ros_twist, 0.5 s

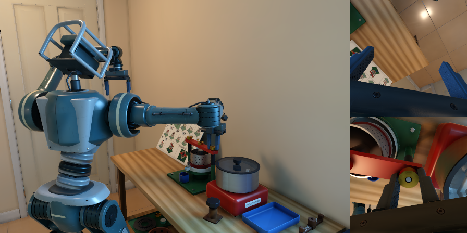R 338 -518 213, 0 0 -100, -32 -95 0, 31. L 352 -15 462, 0 0 -100, 0 100 0, 110. Base. Camera -901 -686 640, 94 27 -22, 27 -96 -2

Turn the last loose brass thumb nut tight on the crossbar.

right_twist: {linear: {x: 0.000, y: 0.000, z: 0.000}, angular: {x: 0.00, y: 0.00, z: -1.18}}
right_gripper: {position: 0.000}
left_twist: {linear: {x: 0.000, y: 0.000, z: 0.000}, angular: {x: 0.00, y: 0.00, z: 0.00}}
left_gripper: {position: 0.110}
cmd_vel: {linear: {x: 0.000, y: 0.000}, angular: {z: 0.000}}
